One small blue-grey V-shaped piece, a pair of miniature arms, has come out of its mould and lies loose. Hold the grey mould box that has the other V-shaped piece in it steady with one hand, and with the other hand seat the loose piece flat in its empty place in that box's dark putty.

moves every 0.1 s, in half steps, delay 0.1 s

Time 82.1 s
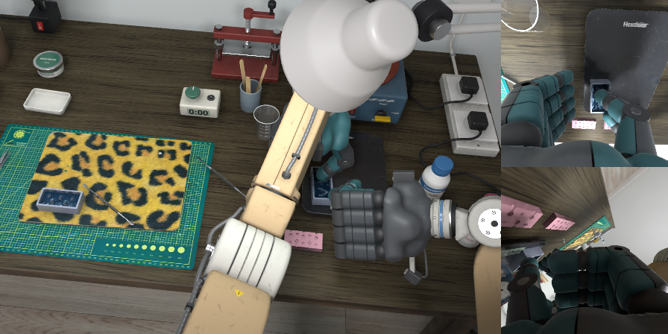C553 R538687365411538525458448426051t500394675i543471618m514471618r486471618l457471618e605704277 L536699398501600500600499497040t500534680i543469684m514469684r486469684l457469684e504654324

L496510496
L496512496t500501501
L494514495
L494518495
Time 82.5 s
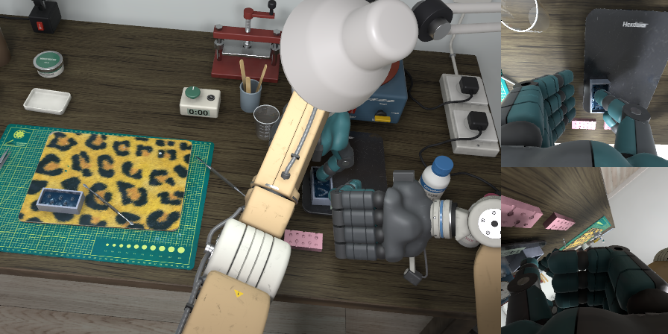C553 R538687365411538525458448426051t500394675i543471618m514471618r486471618l457471618e605703277 L536699398501600500600499496039t500534680i543469684m514469684r486469684l457469684e504654324

L493520496
hold
Lt500502502
L494520495
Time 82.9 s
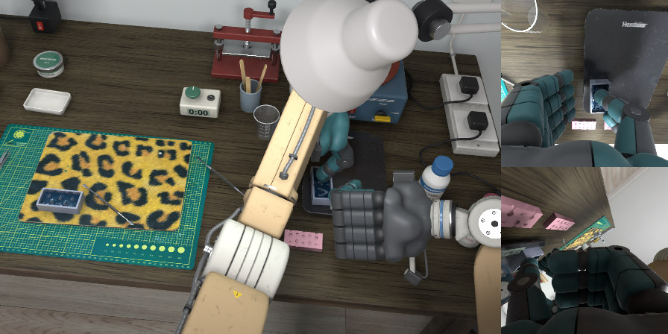C553 R538687365411538525458448426051t500394675i543471618m514471618r486471618l457471618e605703278 L536699398502600501600498496039t500534680i543469684m514469684r486469684l457469684e504654324

hold
hold
L496516496
L496512496t500503502
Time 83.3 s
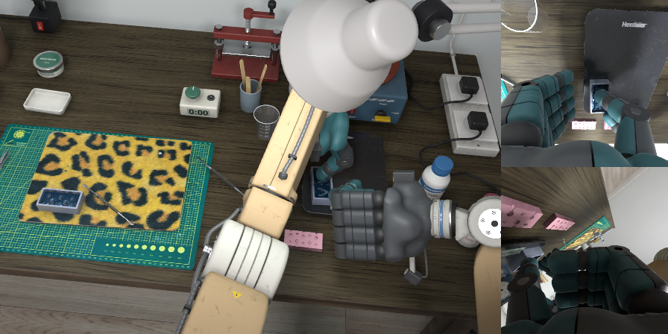C553 R538687365411538525458448426051t500394675i543471618m514471618r486471618l457471618e605703278 L536699398503600501600498496039t500534680i543469684m514469684r486469684l457469684e503654324

L496506496
L498504495
L498504495
R499498497
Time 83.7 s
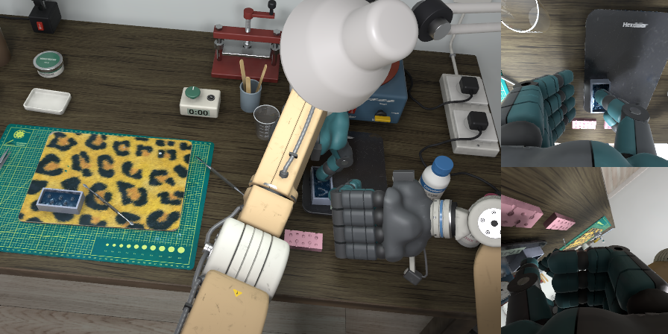C553 R538687365411538525457448426051t500394675i543471618m514471618r486471618l457471618e605703278 L536699398502600500600498496040t500534681i543469684m514469684r486469684l457469684e504653324

hold
hold
L502490492
L507476490
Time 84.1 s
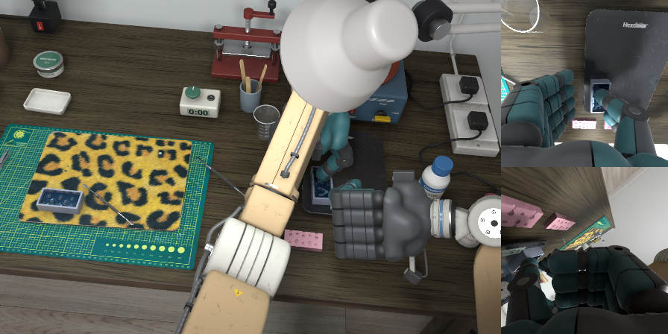C553 R538687365411538525457448426051t500394675i543471618m514471618r486471618l457471618e605703278 L536698398501600500600499497040t500535681i543469684m514469684r486469684l457469684e504653324

L522470487t500501500
L532478480t500499499
R500492496 L533488479
R499484497 L526492484
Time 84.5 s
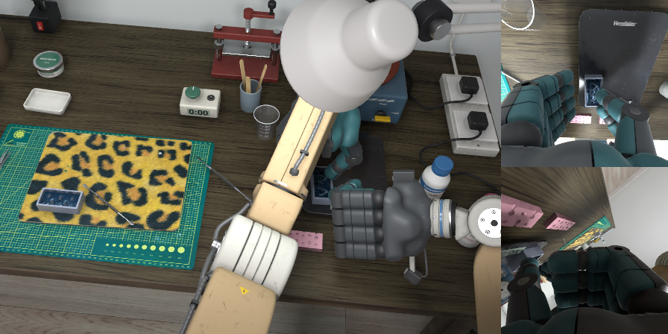C553 R538687365411538525457448426051t500394675i543471618m514471618r486471618l457471618e605704278 L541694396500600500600500497041t500536682i543469684m514469684r486469684l457469684e507652323

R499476497 L514494489
R500474496
R500482496
hold
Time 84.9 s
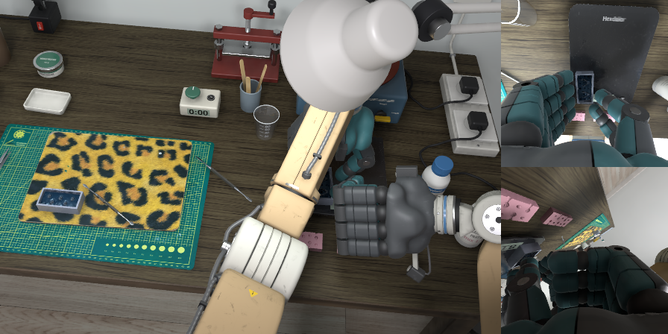C553 R539683365411538525458447427051t500394675i543471618m514471618r486471618l457471618e606703279 L544694394500600500600500497040t500535681i543469684m514469684r486469684l457469684e509652323

hold
hold
R511480488 Lt500505500i500495500m500495500r500495500l500495500
R529464474 L498500495t500507500i500493500m500493500r500493500l500493500
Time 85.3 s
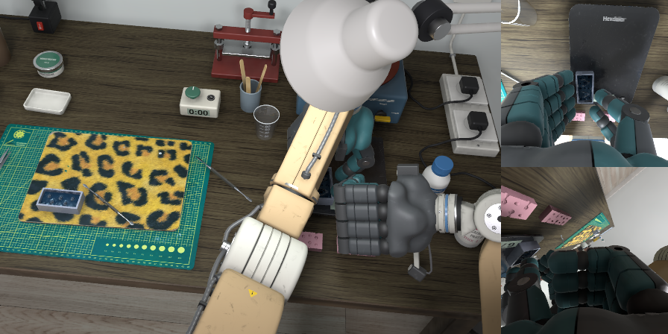C553 R539682365411538524458447427051t500394675i543471618m514471618r486471618l457471618e606702279 L544694394500600500600500497040t500535681i543469684m514469684r486469684l457469684e509652323

R546456458 L497510492503498495500
R556458447 L498522490505498491500
R555462449 L497524492504500493500
R547468456 L498518495
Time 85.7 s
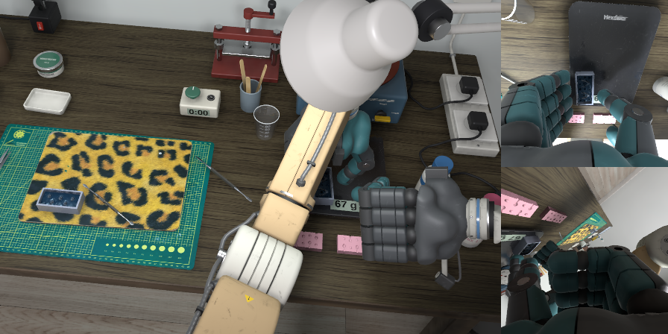C553 R548674357411538525457447427051t500394675i543471618m514471618r486471618l457471618e617702277 L544696394503600502600497498052t500540681i543462684m514462684r486462684l457462684e508657321

R537474467 L497516496
R526480475 L497514496
R513486484 L497506496
hold
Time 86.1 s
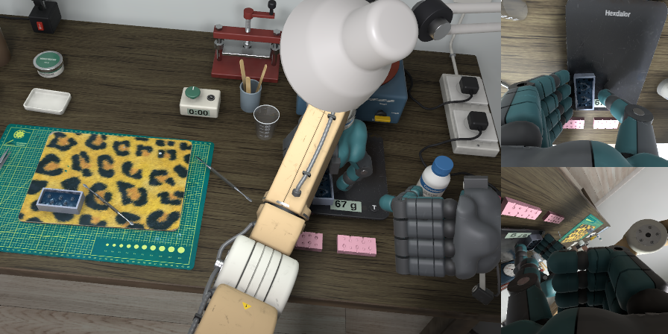C553 R557669350411538525457447427051t500394675i543471618m514471618r486471618l457471618e631700274 L544701393504600502600496497054t500541681i543462684m514462684r486462684l457462684e507660320

hold
hold
Lt500496500i500504500m500504500r500504500l500504500
Lt500494500i500506500m500506500r500506500l500506500
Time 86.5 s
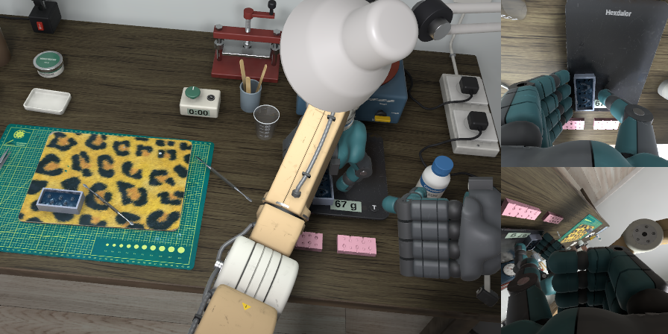C553 R557669349411538525458447427051t500394675i543471618m514471618r486471618l457471618e632699274 L544701393504600502600496497054t500541681i543462684m514462684r486462684l457462684e507660320

hold
Lt500494500i500506500m500506500r500506500l500506500
Lt500494500i500506500m500506500r500506500l500506500
Lt500494500i500506500m500506500r500506500l500506500
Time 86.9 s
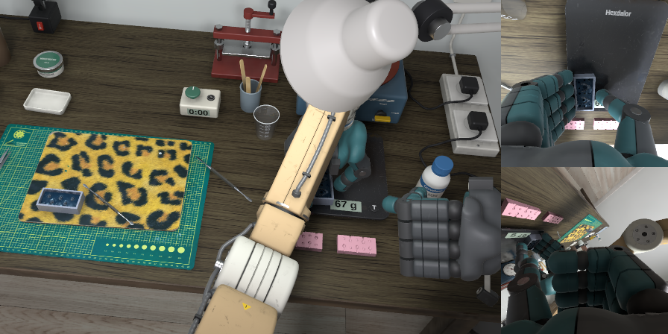C553 R557669349411537525458447427051t500394675i543471618m514471618r486471618l457471618e632699274 L544701393504600502600496498041t500536681i543469684m514469684r486469684l457469684e507660320

Lt500498500i500506500m500506500r500506500l500506500
Li500501500m500500499r500500499l500506500
Lt500499499l500507499
Lm500499499r500499499
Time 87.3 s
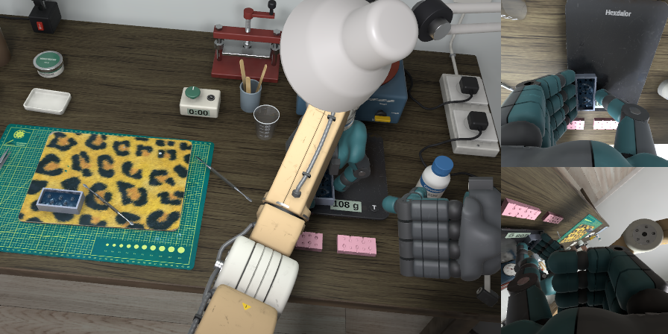C553 R557669349411537525458447427051t500394675i543471618m514471618r486471618l457471618e632699274 L544701393504600502600496498037t500535681i543472684m514472684r486472684l457472684e507660320

hold
Ll500506500
Lt500499500
hold
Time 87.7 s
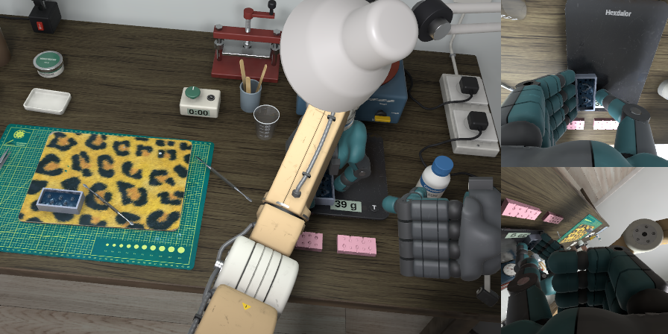C553 R557669349411537525458447427051t500394675i543471618m514471618r486471618l457471618e632699274 L544701393504600502600496498038t500536681i543472684m514472684r486472684l457473684e507660320

hold
Lt500496498i500502499m500502499r500502499l500502499
Lt500490497i500504499m500504499r500504499l500504499
Lt500485495i500506498m500506498r500506498l500506498
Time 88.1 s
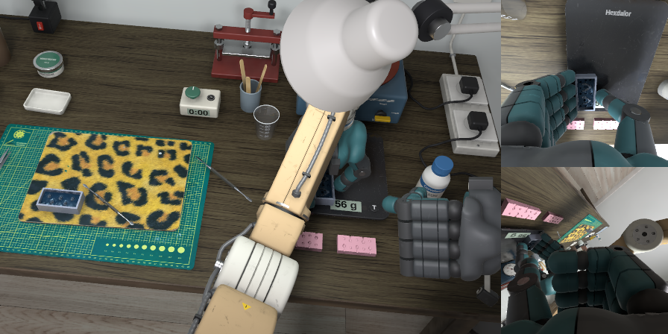C553 R557669349411537525458447427051t500394675i543471618m514471618r486471618l457471618e632699274 L544701393504600502600496498037t500535681i543473684m514473684r486473684l457473684e507660320

hold
Li500506498m500506498r500506498
Lt500487497r500507498l500506498
Li500507498m500507498
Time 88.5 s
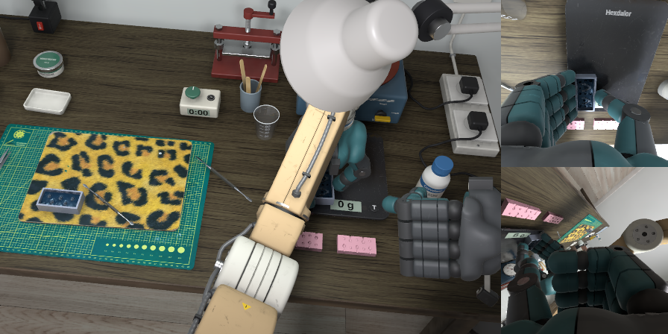C553 R557669349411537525458447427051t500394675i543471618m514471618r486471618l457471618e632699274 L544701393504600502600496498035t500533679i543473683m514473683r486473683l457473683e507660320

hold
L497494496
L497474496
L492454498503500499500
L477458502513500496500
L462480505522500491500
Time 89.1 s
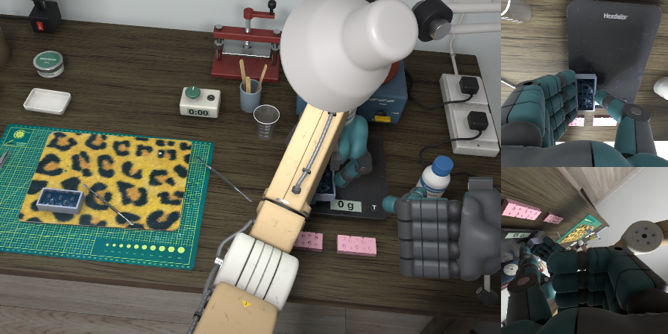C553 R557669349411537524458447427051t500394675i543471618m514471618r486471618l457471618e632699274 L544696394504600503600496498035t500534680i543473683m514473683r486473683l457473683e507659321

L453492505528500489500
L447492507527500491500
L428492513518500496500
L406494522509500500500
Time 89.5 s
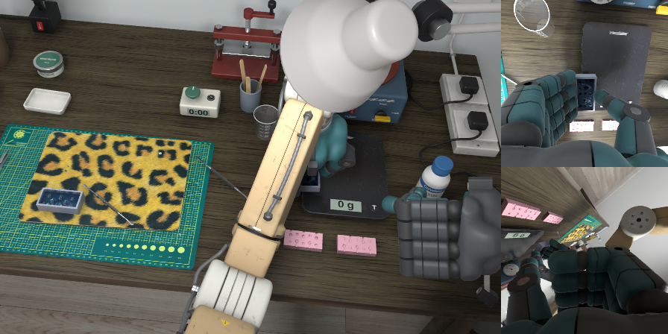C553 R557669349411538524458447427051t500394675i543471618m514471618r486471618l457471618e632699274 L535693395511597522599489496035t500534680i543473683m514473683r486473683l457473683e498672317

R498498499 L394494527501498503500
L393494526496496503500
L395492526497490501500
L396494524502482501500
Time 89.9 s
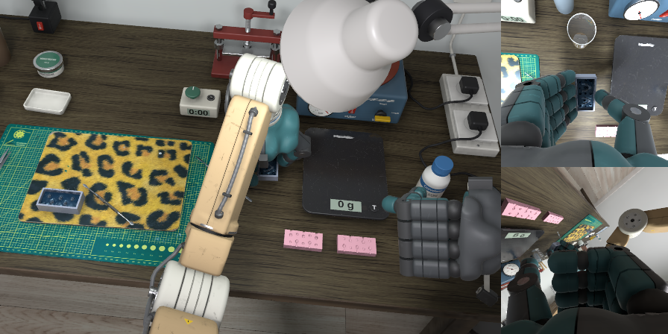C553 R557669349411538524458447427051t500394675i543471618m514471618r486471618l457471618e632699274 L514693401510596525600490497035t500534680i543473683m514473683r486473683l457473683e483672318

L396496524506476501500
L398496525506472501500
L398496525506470501500
L398496525507470499500
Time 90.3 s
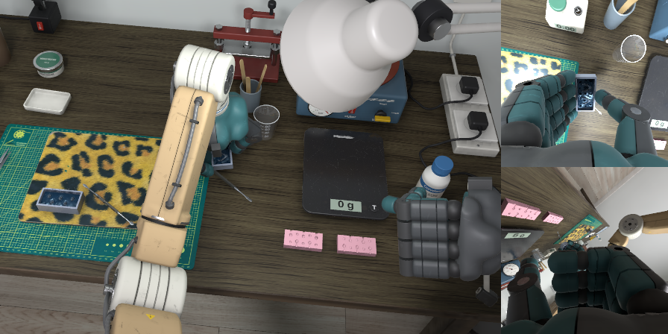C553 R557669349411538525458447427051t500394675i543471618m514471618r486471618l457471618e632699274 L491692407506596528599490513035t500534680i543473683m514473683r486473683l457473683e469669319

L399498523507470499500
L402496522504472500500
L416496520502476501500
L432494515502478501500
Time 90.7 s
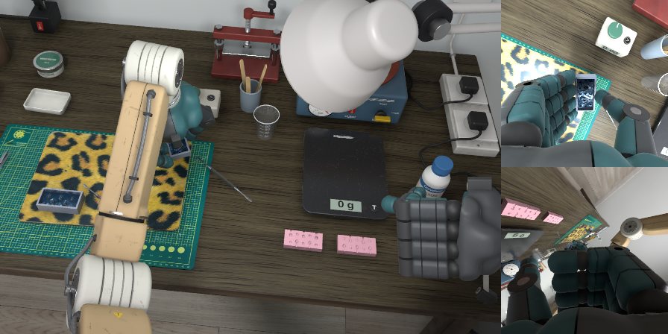C553 R557669349411538525458447427051t500394675i543471618m514471618r486471618l457471618e632699274 L469693413500595532593489534035t500534680i543473683m514473683r486473683l457473683e457666318

L450494511504484500500
L463494506506488501500
L479496501
hold
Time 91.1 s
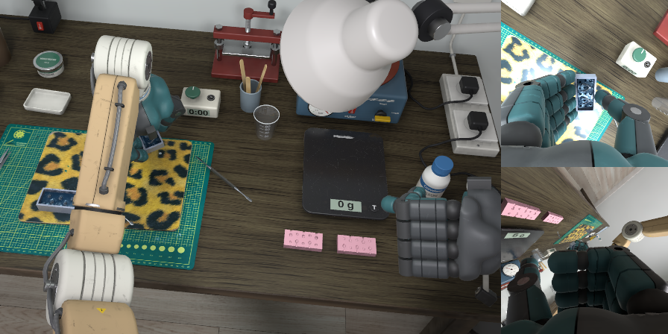C553 R557669349411538525458447427051t500394675i543471618m514471618r486471618l457471618e632699274 L457693416496594533588487546035t500534680i543473683m514473683r486473683l457473683e452662318

hold
L504494497
hold
hold
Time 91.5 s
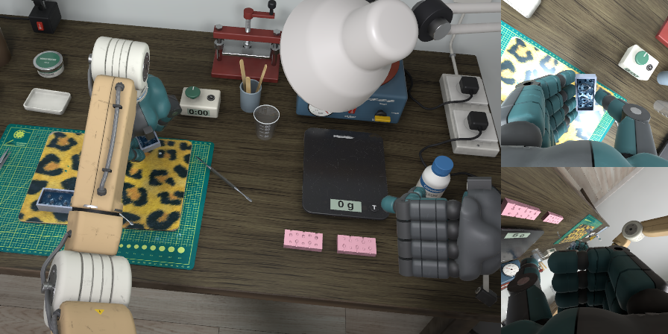C553 R557669349411538524458447427051t500394675i543471618m514471618r486471618l457471618e632699274 L456693417495594534588488546035t500534680i543473683m514473683r486473683l457473683e452662317

L504494497
L505494498
hold
hold
hold
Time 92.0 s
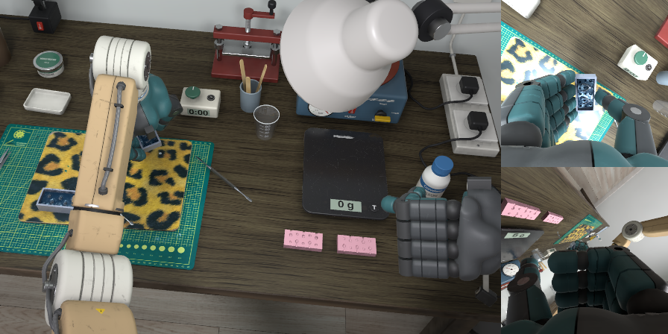C553 R557669349411538525458447427051t500394675i543471618m514471618r486471618l457471618e632699274 L456693417495594534588488546035t500534680i543473683m514473683r486473683l457473683e453662318

L502494496t500488497l500507498
Re500502509 L502492496e507496508
R502494496e504504515 Le506500510
Re506508519 Le505506512
Re507510521 Le504508513
Re510512525 Le504510515
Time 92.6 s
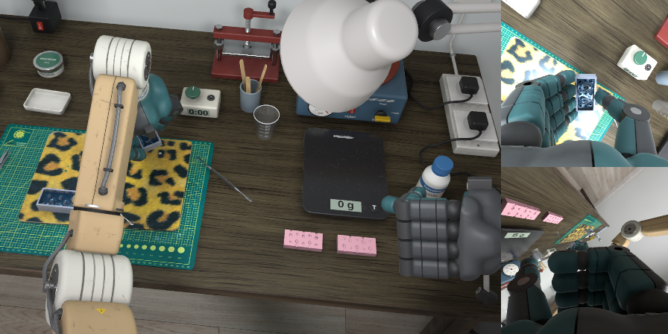C553 R557668349411538525457447427051t500394675i543471618m514471618r486471618l457471618e633701276 L456692417496594534588488546035t500534680i543473683m514473683r486473683l457473683e452664318

Re513514527 L501492498e504514518
Re514516530 Le504516518
Re515516532 Le504516520
Re515516532 Le504518520
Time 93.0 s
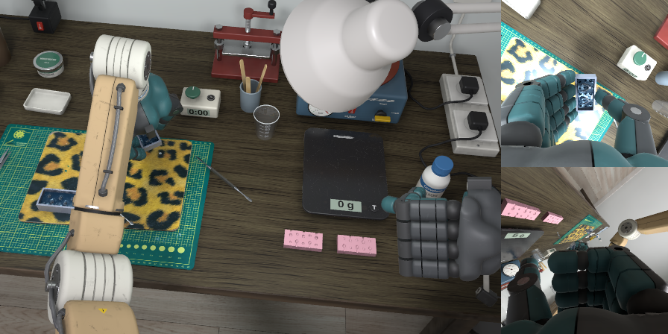C553 R557669349411538525457447427051t500394675i543471618m514471618r486471618l457471618e637704280 L456692417495594534588488546035t500534680i543473683m514473683r486473683l457473683e451668321

Re515516532 Le504518520
Re515514532 Le504518520
Re514514530 Le505516521
Re512514529 Le506516519
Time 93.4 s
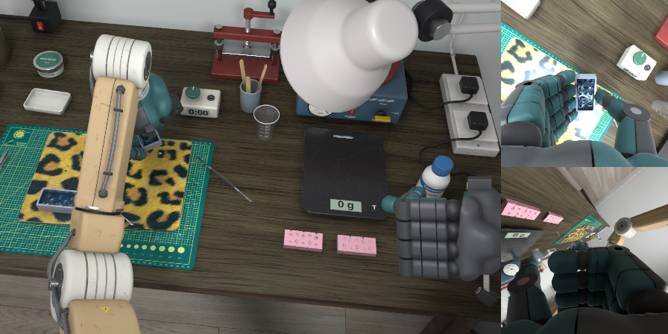C553 R557668349411538525457447427051t500394675i543471618m514471618r486471618l457471618e641707287 L456692417495594534588488546035t500534680i543473683m514473683r486473683l457473683e450673324

Re510512525 L502496496e507514517
R501498498e507512521 Le508512515
Re503510517 Le507510513
Re503510513 L502498496e510506512
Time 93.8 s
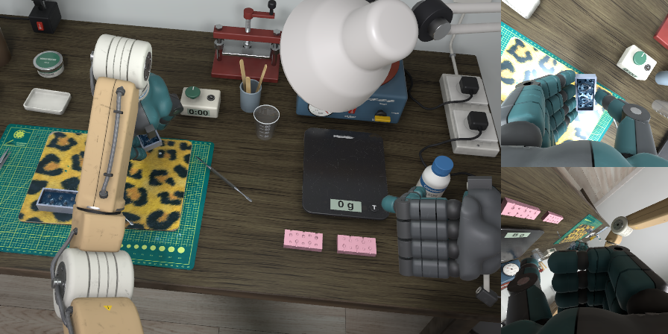C553 R557668349411538525457447427051t500394675i543471618m514471618r486471618l457471618e645708292 L456692417495594534588488546035t500534680i543473683m514473683r486473683l457473683e449677327

R504500497 Le509504509
hold
R501498498
hold
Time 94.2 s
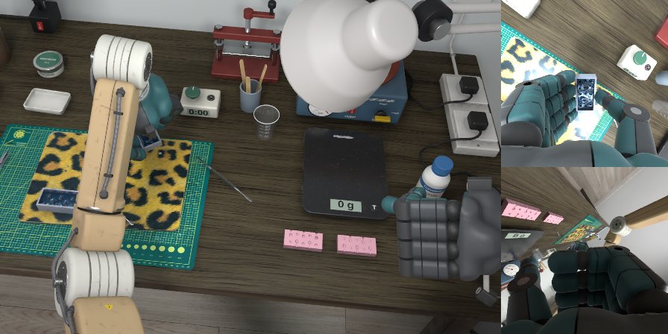C553 R557669349411538525457447427051t500394675i543471618m514471618r486471618l457471618e646709294 L456692417495594534588488546035t500534680i543473683m514473683r486473683l457473683e449678328

L501498498
hold
hold
L499498497497488496500
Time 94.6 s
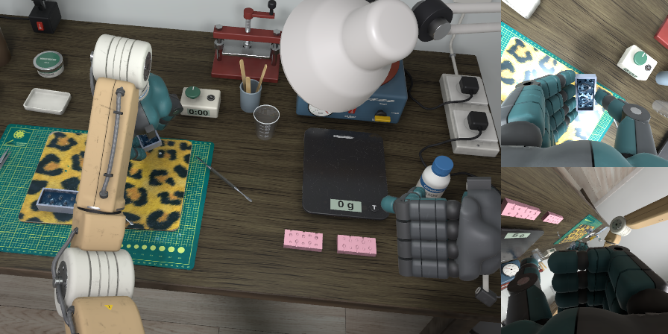C553 R557669349411538525457447427051t500394675i543471618m514471618r486471618l457471618e646709294 L456693417495594534588488546035t500534680i543473683m514473683r486473683l457473683e449678328

L496502498492474494500
L496504500495468493500
L496506500502468492500
R502496496 L495504497501472494500
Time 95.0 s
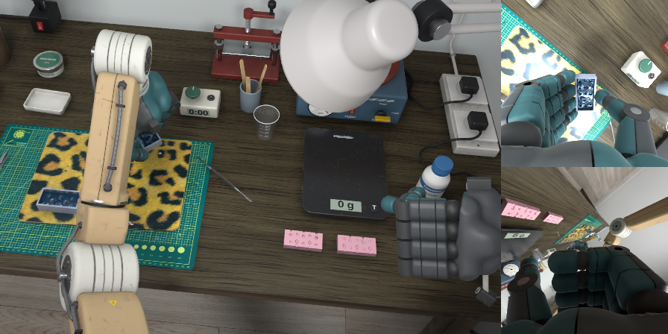C553 R557669349411538525457447427051t500394675i543471618m514471618r486471618l457471618e646709294 L455694417494595529579486559035t500534680i543473683m514473683r486473683l457473683e451676329

L495502497494478495500
L498500499489482495500t500489498l500508498
L498500499489484495500
L499500497491484495500
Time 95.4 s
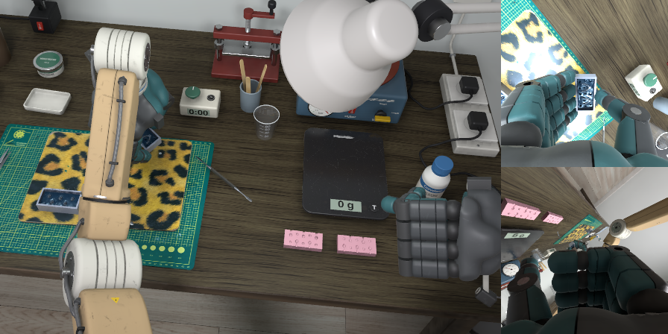C553 R557669349411538525457447427051t500394675i543471618m514471618r486471618l457471618e646709294 L454695418494597525567485573035t500534680i543473683m514473683r486473683l457473683e453674330

L499500497491484495500
L498500499491484495500
L496500498491482495500
L496500498489478495500
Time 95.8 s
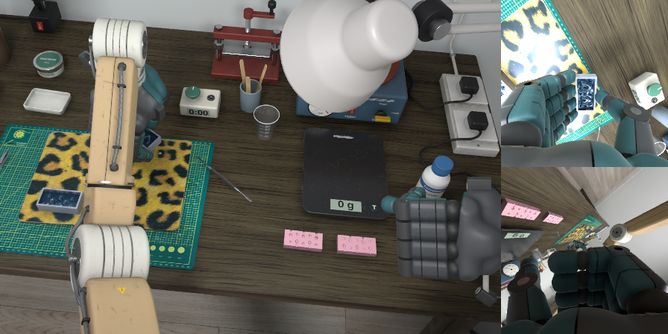C553 R557669349411538525457447427051t500394675i543471618m514471618r486471618l457471618e646709294 L453696418495599517556489582035t500534680i543474683m514474683r486474683l457474683e456668332

L495502497488472492500
L496510496490470493500
L496516494492474494500
L499518493496486498500
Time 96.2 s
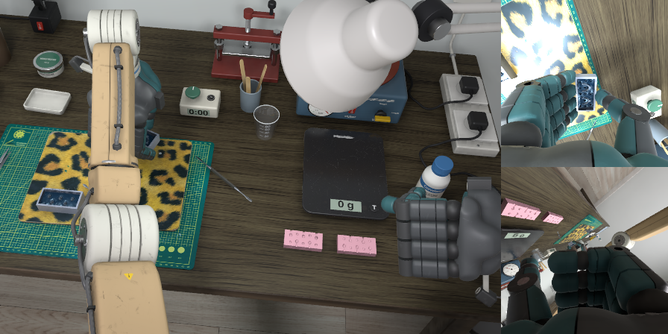C553 R557669349411538525457447427051t500394675i543471618m514471618r486471618l457471618e646709294 L452698419499600507539494592035t500535680i543474683m514474683r486474683l457474683e460657335

L503516490500496500500
L503516490
L502510492
L502508492
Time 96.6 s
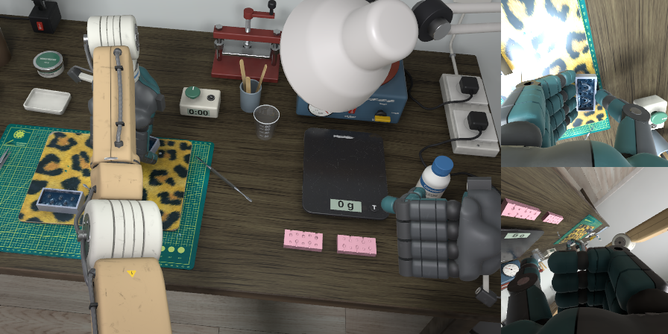C553 R557669349411538525457447427051t500394675i543471618m514471618r486471618l457471618e646709294 L452703419500600505533495594035t500535680i543474683m514474683r486474683l457474683e461657335

L503506490
L503504490
hold
hold
